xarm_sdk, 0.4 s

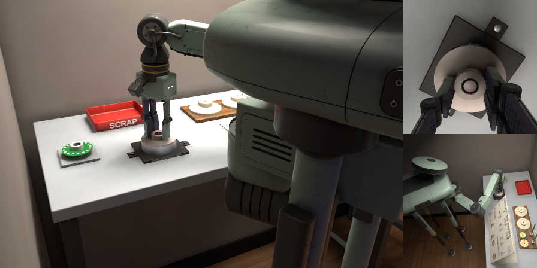R 613 -119 57, 0 0 -100, 99 12 0, 34. Base. Camera -19 444 446, 59 -68 -43, -75 -66 1
arm.set_servo_cartesian([613.0, -119.1, 56.9, 179.9, 0.1, 96.7])
arm.set_gripper_position(239)
base.move(0.0, 0.0, 0.0)

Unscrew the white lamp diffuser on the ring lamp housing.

arm.set_servo_cartesian([612.4, -117.0, 57.0, 179.9, 0.1, 145.6])
arm.set_gripper_position(0)
base.move(-0.2, -0.1, 0.0)
